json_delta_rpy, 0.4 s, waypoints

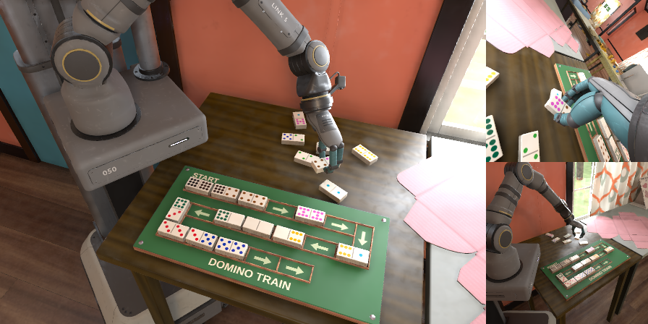R 383 360 63, 0 1 -100, 97 -25 0, 23, tips 13 22 104, 18 57 105, 3 58 105. Base. Camera 768 -93 637, -60 37 -71, 54 84 -2

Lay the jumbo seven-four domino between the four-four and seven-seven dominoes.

{"arm": {"position": {"x": 19.6, "y": -112.7, "z": -3.6}, "rotation": {"roll": -0.3, "pitch": -0.2, "yaw": -31.2}, "grip": 0.10, "thumb": {"thumb_x": 1.0, "thumb_y": 13.7, "thumb_z": -3.5}, "index": {"index_x": -0.9, "index_y": -9.6, "index_z": -2.9}, "middle": {"middle_x": 0.1, "middle_y": -4.4, "middle_z": -1.5}}, "base": {"forward": 0.5, "left": 0.9, "turn_left": 0.0}}
